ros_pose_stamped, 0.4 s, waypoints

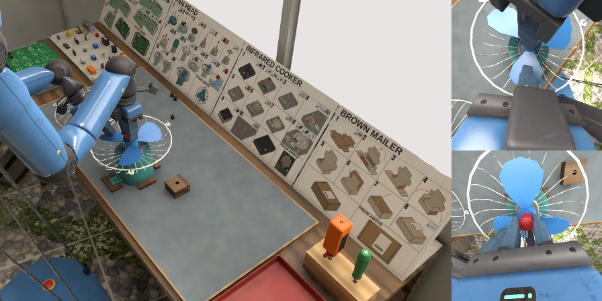R 432 2 180, 0 0 -100, 7 -100 0, 29. L 399 64 160, 31 -55 -77, -87 -49 0, 0. Base. Camera -18 -973 1131, 46 55 -70, 78 -62 3
right_pose: {position: {x: 0.4325, y: 0.0020, z: 0.1796}, orientation: {x: 0.999, y: 0.034, z: -0.001, w: 0.001}}
right_gripper: {position: 0.0286}
left_pose: {position: {x: 0.3987, y: 0.0641, z: 0.1596}, orientation: {x: 0.813, y: -0.475, z: 0.290, w: 0.168}}
left_gripper: {position: 0.0000}
base: {forward: 0.0000, left: 0.0000, turn_left: 0.000}

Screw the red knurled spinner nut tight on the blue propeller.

right_pose: {position: {x: 0.4344, y: -0.0003, z: 0.1783}, orientation: {x: 0.941, y: -0.338, z: 0.000, w: 0.000}}
right_gripper: {position: 0.0000}
left_pose: {position: {x: 0.3992, y: 0.0631, z: 0.1567}, orientation: {x: 0.814, y: -0.475, z: 0.290, w: 0.168}}
left_gripper: {position: 0.0005}
base: {forward: -0.0001, left: 0.0000, turn_left: 0.000}
